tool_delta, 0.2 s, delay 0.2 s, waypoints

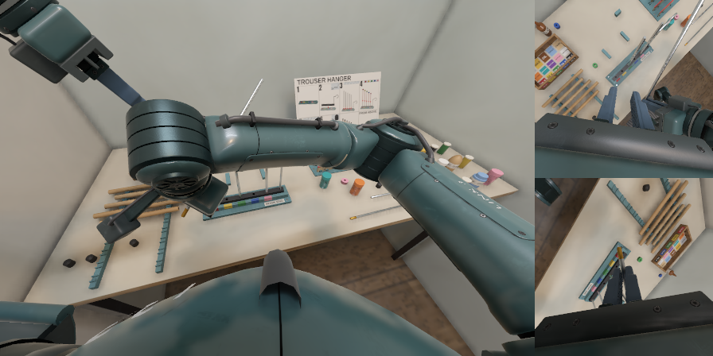R -145 273 213, -30 87 40, -85 -43 30, 7. L -206 123 286, 29 90 32, 74 0 -68, 24. Base. Head 3 46. Camera 1289, 0 72 70, 100 0 0

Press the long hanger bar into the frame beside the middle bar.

R477517530493482469493 L500500500500500500500 B500500500 E501500
